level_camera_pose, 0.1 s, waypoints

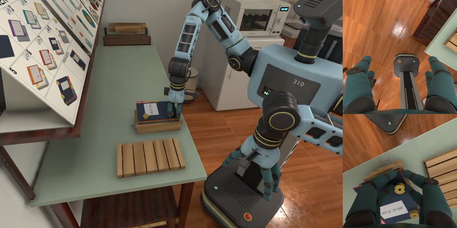R 48 559 707, 0 100 0, -20 0 -98, 12, tips 18 -14 131, 19 14 131, -19 17 132, -19 -18 132. L 239 467 335, 0 100 0, -65 0 76, 112, tips 19 66 131, 19 -66 131, -19 -66 131, -19 66 131. Base. Camera 1449, 4 62 78, 100 -6 0
R512640427500600500480500402012t500500500i500500500m500500500r500500500 L560617334500600500435500576112t500500500i500500500m500500500r500500500 B500500500

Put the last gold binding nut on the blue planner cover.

R512640427500600499480499402012m500475489r500525489 B499500500
